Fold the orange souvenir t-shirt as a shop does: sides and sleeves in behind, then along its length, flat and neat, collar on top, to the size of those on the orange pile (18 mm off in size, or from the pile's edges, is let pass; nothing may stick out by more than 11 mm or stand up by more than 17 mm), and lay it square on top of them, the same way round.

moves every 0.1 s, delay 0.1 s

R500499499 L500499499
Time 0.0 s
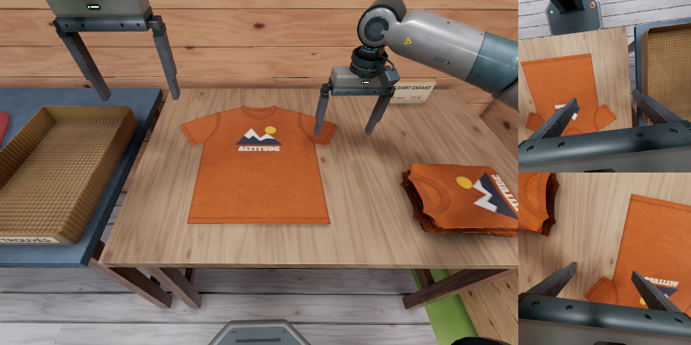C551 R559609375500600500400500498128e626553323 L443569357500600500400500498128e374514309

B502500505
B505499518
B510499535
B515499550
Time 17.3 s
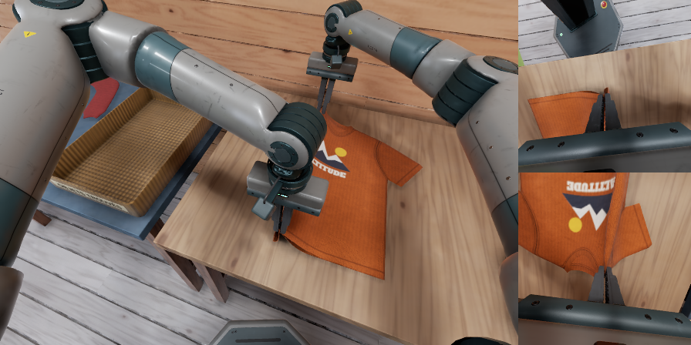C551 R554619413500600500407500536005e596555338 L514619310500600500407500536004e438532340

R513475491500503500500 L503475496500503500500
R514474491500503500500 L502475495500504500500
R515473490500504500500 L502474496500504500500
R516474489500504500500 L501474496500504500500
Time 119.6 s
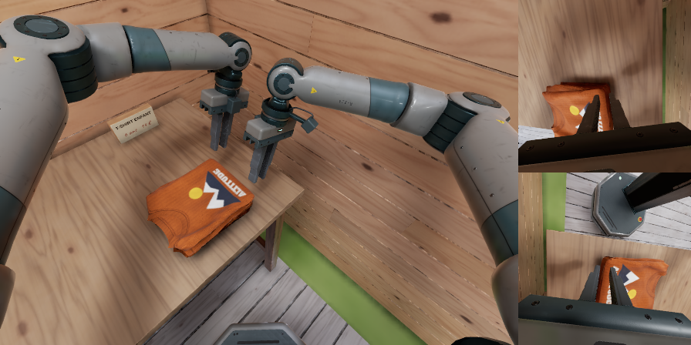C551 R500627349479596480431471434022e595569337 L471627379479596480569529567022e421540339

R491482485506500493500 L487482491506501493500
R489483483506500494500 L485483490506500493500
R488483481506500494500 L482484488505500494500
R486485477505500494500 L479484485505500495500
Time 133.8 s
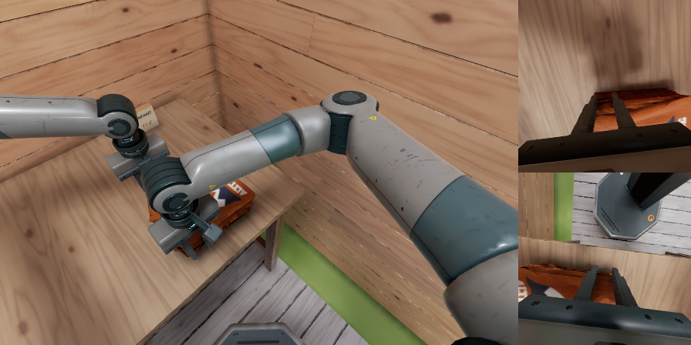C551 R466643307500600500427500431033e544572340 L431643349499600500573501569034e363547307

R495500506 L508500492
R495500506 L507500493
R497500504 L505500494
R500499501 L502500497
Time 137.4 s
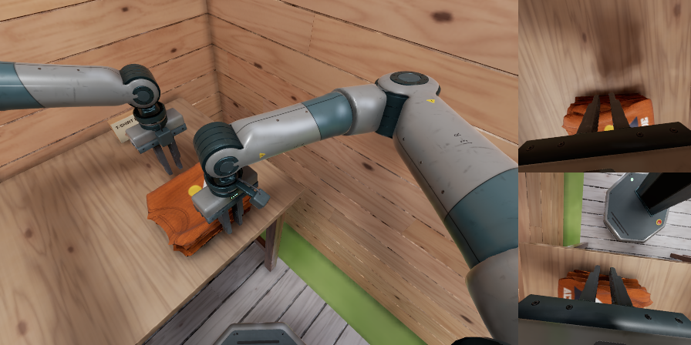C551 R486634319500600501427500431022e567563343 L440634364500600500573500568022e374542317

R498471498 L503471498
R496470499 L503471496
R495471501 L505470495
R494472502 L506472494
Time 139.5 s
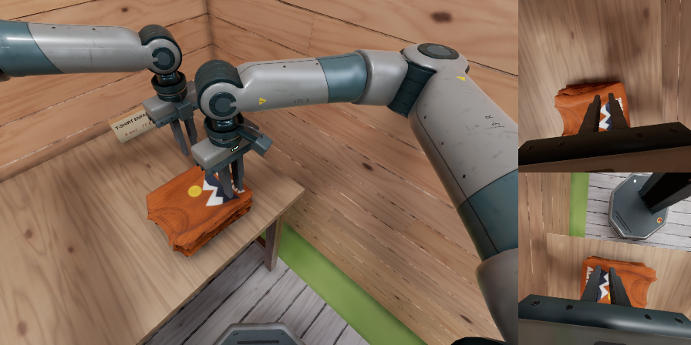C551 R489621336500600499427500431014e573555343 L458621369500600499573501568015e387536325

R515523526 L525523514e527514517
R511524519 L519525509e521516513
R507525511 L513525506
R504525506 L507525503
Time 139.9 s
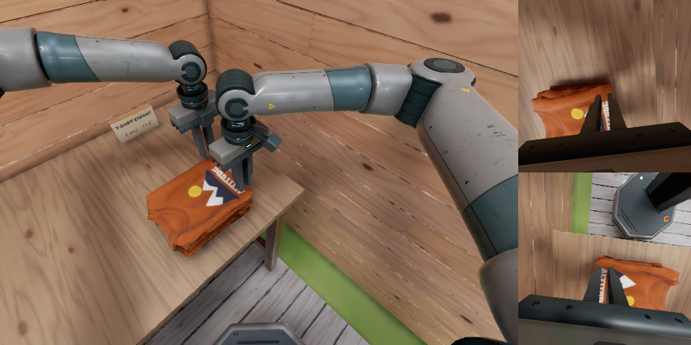C551 R493630344500600499427499431014e577560342 L466630373500600499573501568015e395541330

R502524502 L505523502
R501520501 L503520500
R501517499 L502517500
R501513500 L501513500
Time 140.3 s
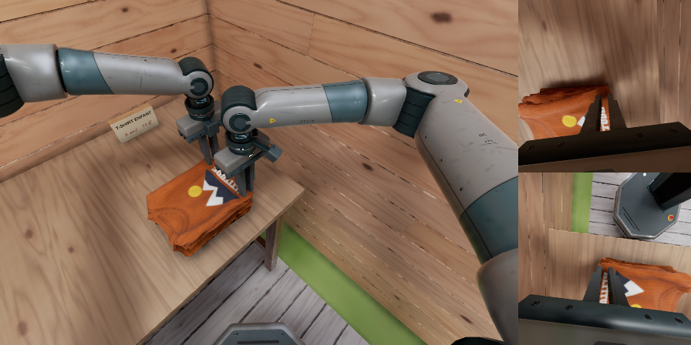C551 R493638345500600499427500431014e578565342 L467638374500600500573500568015e397546332

R501510500501500500497 L500510499500500500497
R501507499501500500508 L500507499
R501506499500500500490 L500505499
L501504499
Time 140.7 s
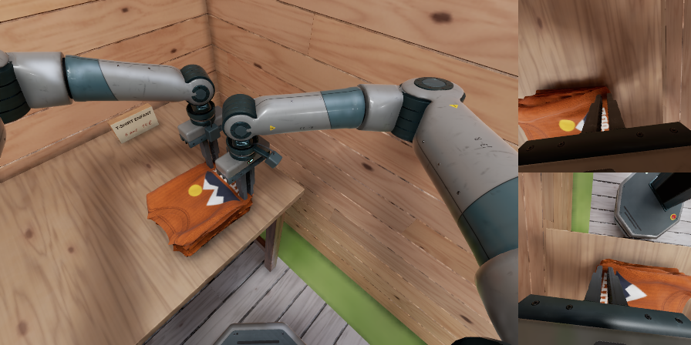C551 R494641345500600500427500431000e578567342 L467641374500600500573500568012e398548332

R501503499500500500513
hold
R501501499 L501501499
R500497498 L501497499
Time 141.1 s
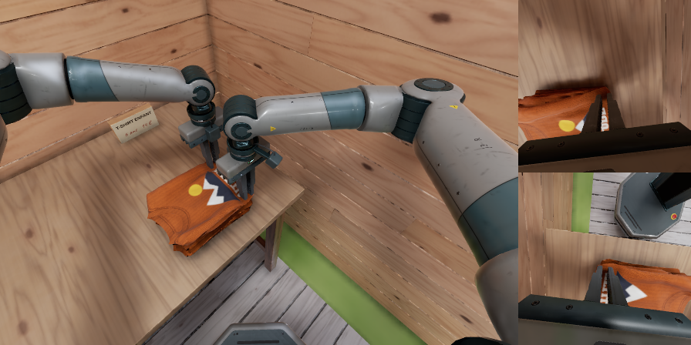C551 R494641346500600500427500431012e578567342 L467641374500600500573500568012e398548332

R499491498 L500491499
R499486498 L500486499
R500482498 L500482499e499489499
R500481498 L500481498
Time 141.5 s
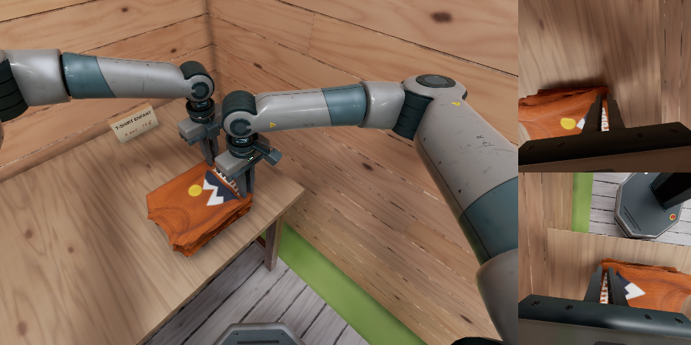C551 R493637345500600500427500431013e578565342 L467637374500600500573500568012e397546331

R500482498500500500505 L500482497500500500506
R497485496 L497485495
R493488492500500500508 L493488492500500500514
R483490483 L483490483
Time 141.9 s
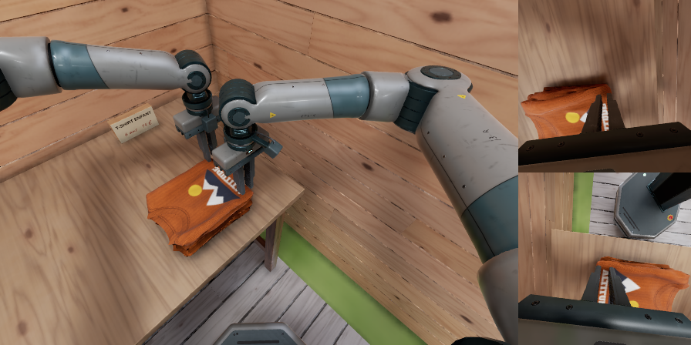C551 R492632344500600500427500431026e577561342 L466632373500600500573500568012e395542330

R474491475500500500508 L473491475500500500523
R466492467 L465492467
R462494463500500500505 L462494464500500500504e462493475
R462498462 L463497464
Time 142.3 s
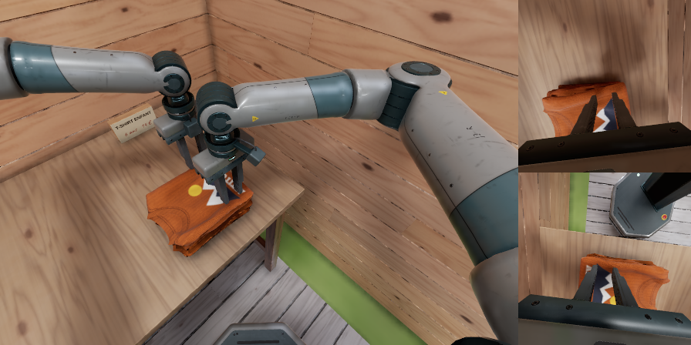C551 R481629334500600500427500431039e565561343 L454629363500600500573500568039e382540323

R463501464500500500504 L466500466500500500504
R465504465 L469504468
R467506467500500501503 L472507470499500501503
R475509474 L479509477
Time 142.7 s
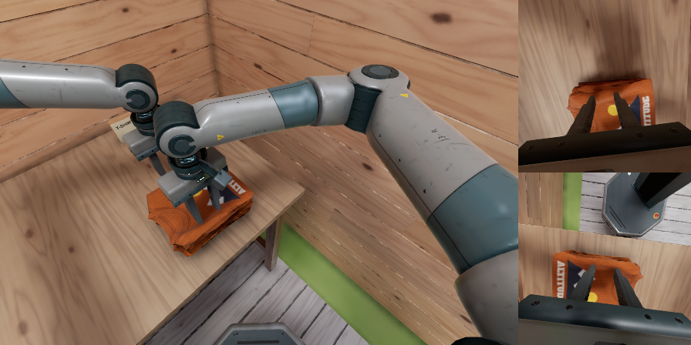C551 R468631321500600500427501431046e550562343 L442631351500600501573499568046e370540313

R484510482 L487509485
R493511491 L495510492
R498510496 L499510496
R500511498 L500511498
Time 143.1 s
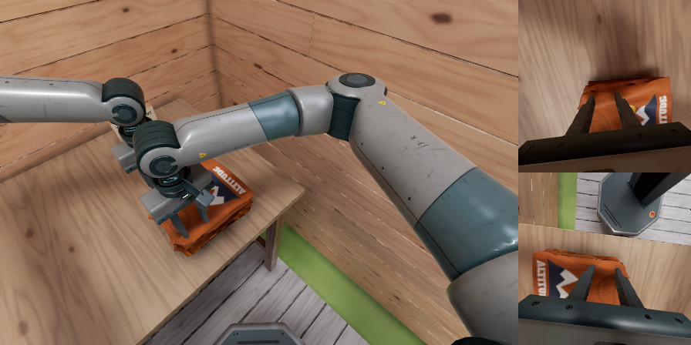C551 R463635317500600500427500431046e545565342 L439635347500600500573500568046e367543310

R500511498 L500511498
R500511498 L500511498
R500511499 L500510499
R501510499 L500509499
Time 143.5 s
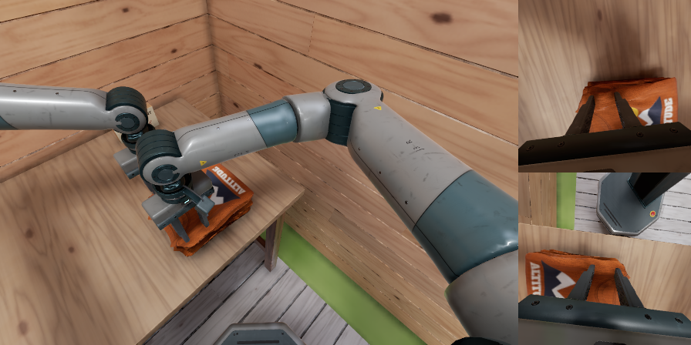C551 R463639317500600500427500431046e544568341 L439639347500600500573500568046e367545311

R501509499 L501509499
hold
R501503500
hold
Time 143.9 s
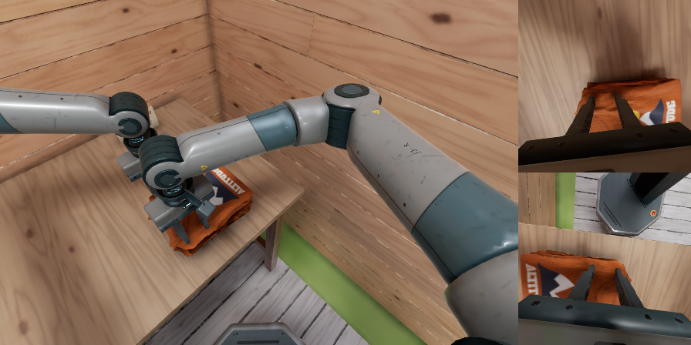C551 R463641317500600500427500431046e544569341 L438641347500600500573500568046e367546311

hold
R501499500 L501500499
R501496500 L501497499
R501492500 L501493499
R502489499 L501489499e499493499
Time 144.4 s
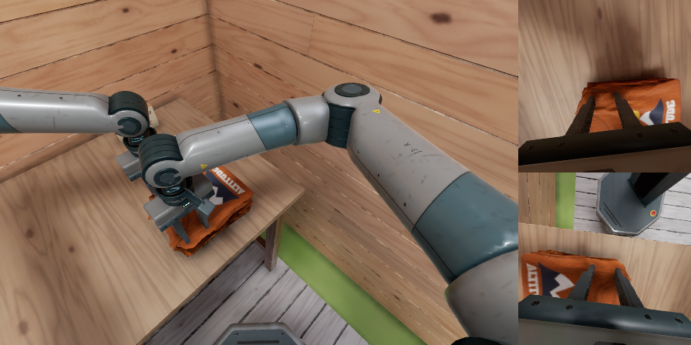C551 R463640317500600500427500431046e544569341 L438640347500600500573500568046e367546311

R502485499 L501486499e499490499
R501483499500500500506 L501484499500500500506
R501481499 L501481499
R502481499500500500520 L501480499500500500519
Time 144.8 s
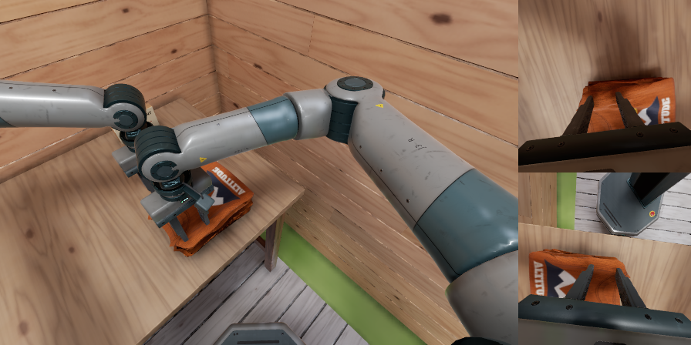C551 R463635317500600500427500431052e544565342 L438635347500600500573500568052e367542310

R504479500 L503478501
R507477502500500500518 L505477503500500500518
R511476504 L507476506
R515476505500500500516 L508476508500500500517
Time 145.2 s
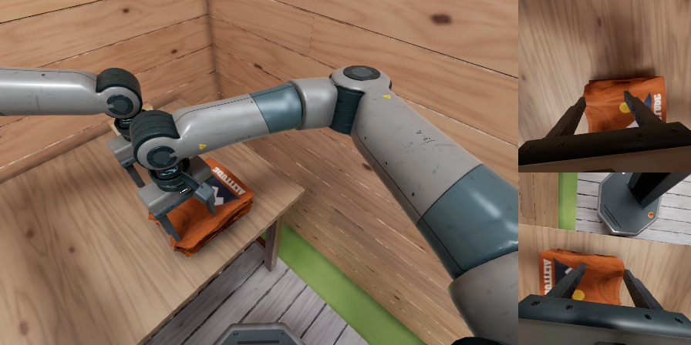C551 R465627318500600500427500431089e546560342 L440627348500600500573500568089e367539310

R518476507 L509476510
R520477507500500500514 L510476511500500500513
R519478507 L511478511e513487509
R519480507500500500509 L511479511500500500509
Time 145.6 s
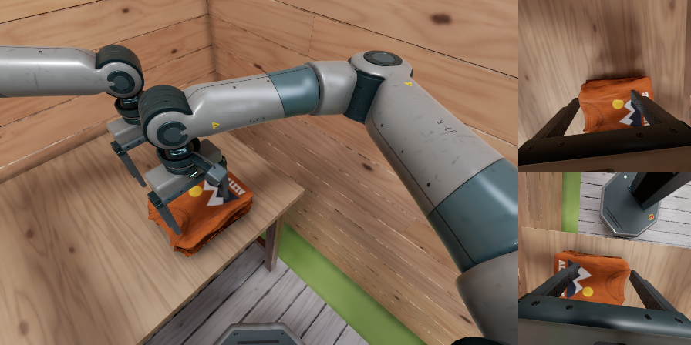C551 R471619321499600500427500431119e553555344 L443619352500600500573500568119e370534312

R517481506 L510481510
R515484506 L508484508
R510490503 L505489505
R505495501
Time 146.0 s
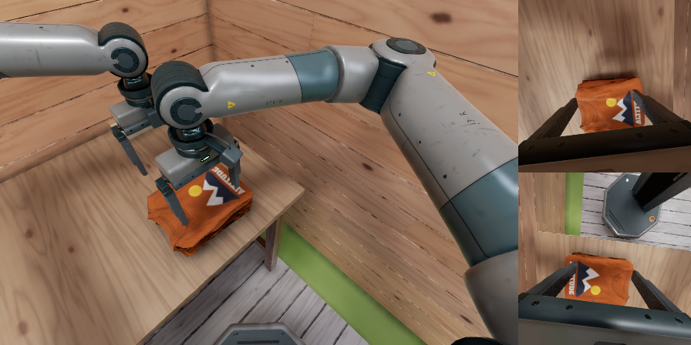C551 R477613323499600500427500431128e559551344 L445613356500600500573500568128e373531314

hold
hold
hold
R500503494500500500493 L496503498501500501491
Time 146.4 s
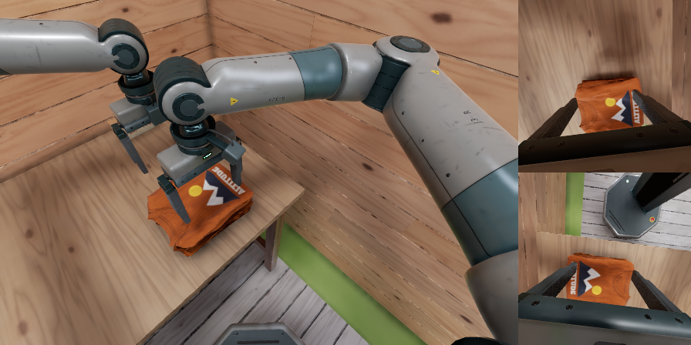C551 R477612323500600500427500431128e559551344 L445612356500600500573500568128e373530314

R499508489500500500484 L491507497501500501478
R497512484 L486511496
R496514482500500500489 L483513496500500500484
R496515481 L481515495
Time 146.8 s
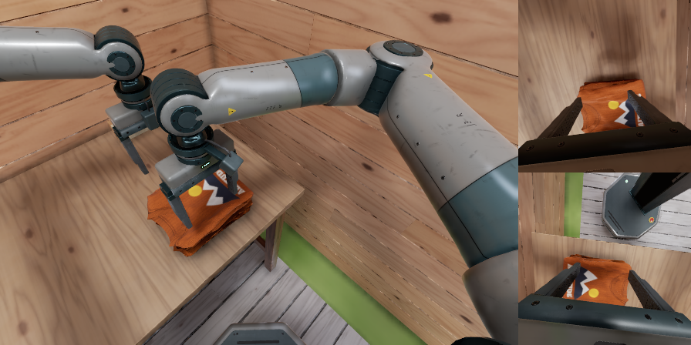C551 R475616318500600500427500431101e556553344 L441616355500600500573500568090e370533312

R496517481500500500487 L481516495500500500483
R496518481 L481517495
R496519481500500500486 L481519495500500500481
R497520483 L482520496
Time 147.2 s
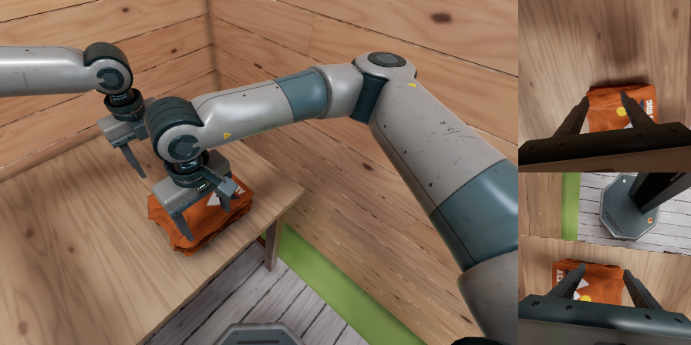C551 R474623312500600500427500431074e552558343 L434623354500600500573500568054e365537307

R497520485500500500486 L485520497500500500480e492510493
R497521489 L488521497e494509495
R498520492 L491521498e497510498
R499520496 L494521499e499511500
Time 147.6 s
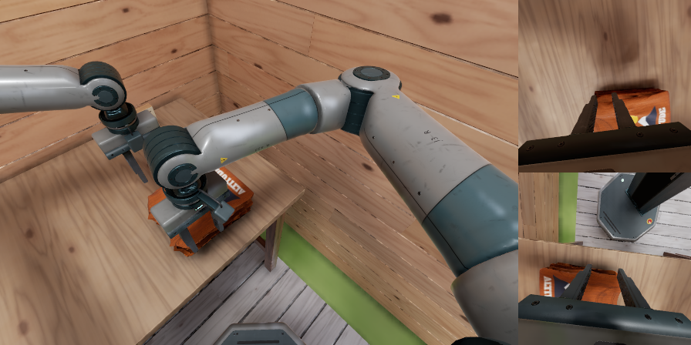C551 R472631308500600500427500431060e549564343 L428631353500600500573500568034e362541305

R500519497 L496520499
R500518499 L497519499
R500516499 L498518499
R499515499 L499517499
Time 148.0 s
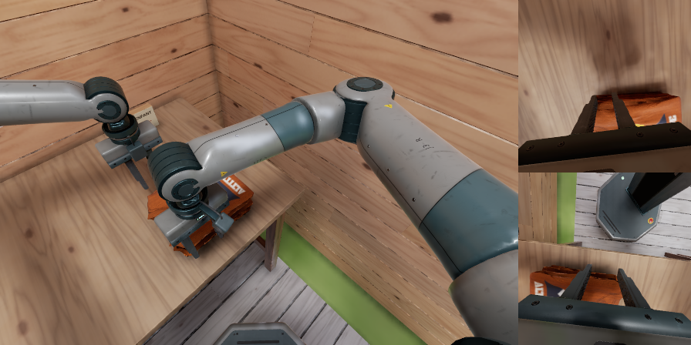C551 R472638308500600500427500431060e549568342 L427638353500600500573500568034e362544305

R499513500 L499515499
R499511501 L500513499
R499509501 L501511498
R498505501 L503506497
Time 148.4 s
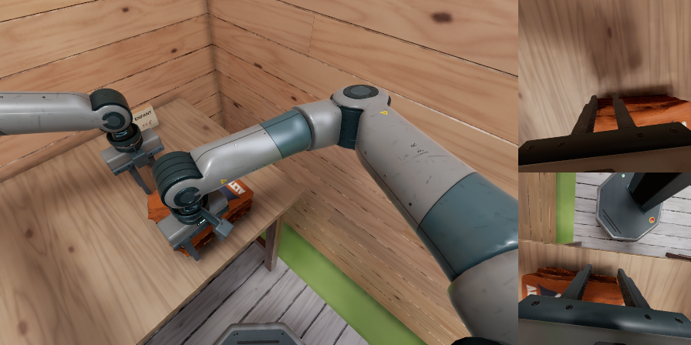C551 R471642308500600500427500431060e549571341 L426644353500600500573500568034e362547306

R497502502 L505502494
R497500503 L507499493
R498499502 L507498492
L508496492
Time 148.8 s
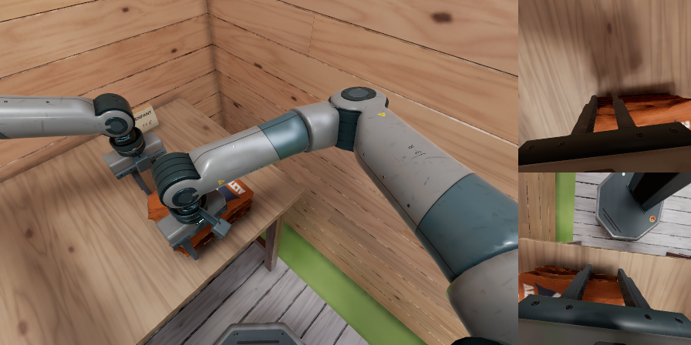C551 R470643309500600500427500431060e548571341 L428644351500600500573500568034e363548306

R500499500 L508495492
L508495492
L507497492
L507499492
